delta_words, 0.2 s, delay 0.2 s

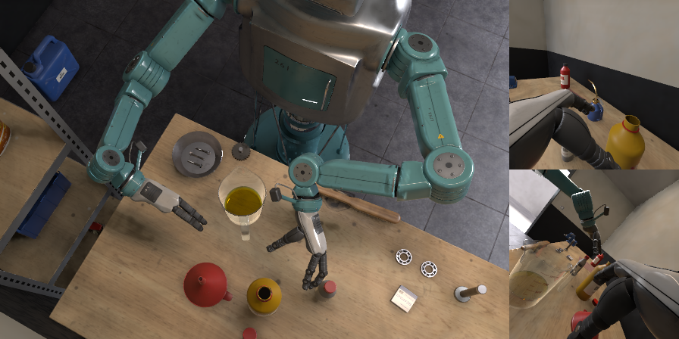R -175 1186 300, 40 89 -21, 74 -45 -50, 96, tips 15 -12 123, 21 106 124, 4 106 125. L 73 1134 167, -50 66 -55, -70 6 71, 96, tips 15 12 123, 21 -101 126, 4 -106 125. Camera 1348, -1 94 33, 100 1 0

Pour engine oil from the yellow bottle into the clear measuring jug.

done
